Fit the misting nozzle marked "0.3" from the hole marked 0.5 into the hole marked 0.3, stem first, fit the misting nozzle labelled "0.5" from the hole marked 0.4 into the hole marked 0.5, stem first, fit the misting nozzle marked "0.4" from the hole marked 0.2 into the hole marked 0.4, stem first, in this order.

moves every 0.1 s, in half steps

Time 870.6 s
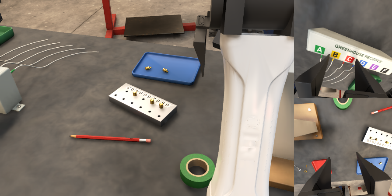C539 R532586364498600499402498519075 L388587390502600501402502518075

R500500500500500500460
R483498504504508501460
R458494510507518503460
R429496518513532501480
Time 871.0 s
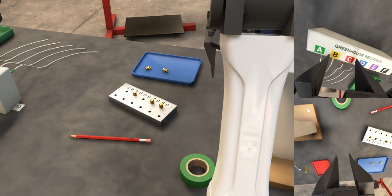C539 R530586364498600500402498522022 L388587390502600501402502518075

R400500526516544498500
R379508531519552496500
R370516538520562497500
R381528538520566497500
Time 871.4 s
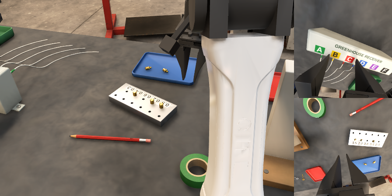C539 R513589366498600503408497538020 L388587390502600501402502518075

R397542535520568499500
R422560530514558497500
R448578523506544496500
R473576515500530496500
